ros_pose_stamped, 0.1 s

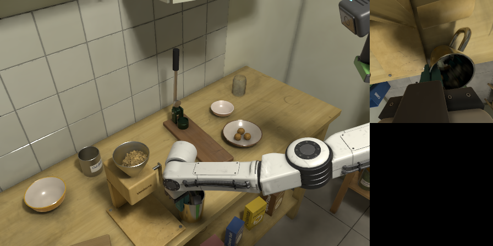R 286 654 79, 2 2 -100, 74 -67 0, 8. Camera -333 543 938, 76 12 -63, 14 -99 -1
pose: {position: {x: 0.2865, y: 0.6542, z: 0.0794}, orientation: {x: -0.915, y: -0.403, z: -0.014, w: 0.006}}
gripper: {position: 0.0077}

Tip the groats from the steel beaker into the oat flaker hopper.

pose: {position: {x: 0.2866, y: 0.6535, z: 0.0760}, orientation: {x: -0.915, y: -0.403, z: -0.014, w: 0.005}}
gripper: {position: 0.0000}
